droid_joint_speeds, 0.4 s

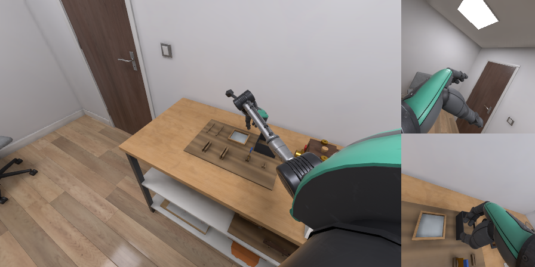R joints 29 31 0 66 -12 -85 73, 504 -574 156, 3 -7 -100, 7 -99 7, 23, tips 15 28 124, 23 66 126, 6 66 125, -10 40 66, -21 39 60. L joints 22 44 54 115 82 -73 47, 380 458 682, 69 -71 -15, -69 -58 -44, 96, tips 15 12 123, 21 -106 124, 4 -106 125, -13 -107 122, -28 -104 102. Torso joints 419. Base. Head -30 41. Camera 75 -43 666, 65 -37 -66, -50 -87 0

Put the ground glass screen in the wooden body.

[-0.06, -0.03, -0.16, -0.13, 0.09, 0.53, -0.29, 0.75, 0.000, 0.000, 0.000, 0.000, 0.000, 0.000, 0.000, 0.000, 0.000, 0.000, 0.000, 0.000, 0.000, 0.000, 0.000, 0.00, 0.00, 0.00, 0.01, 0.00, 0.00, 0.01, 0.00, 0.000, 0.000, 0.000, 0.000, 0.000, 0.000, 0.000, 0.000, 0.000, 0.000, 0.000, 0.000, 0.000, 0.000, 0.000, 0.000, 0.000, 0.000, 0.000, 0.00, 0.00]
